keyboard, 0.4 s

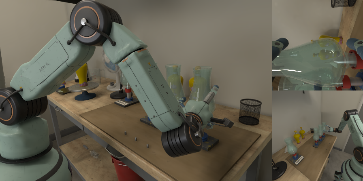R 219 245 602, 51 -1 86, -47 84 29, 121, tips 0 -68 147, 59 34 147, -60 34 147. Base. Camera 419, -2 29 96, 100 7 0

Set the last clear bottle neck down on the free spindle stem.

> a37 s63 x1
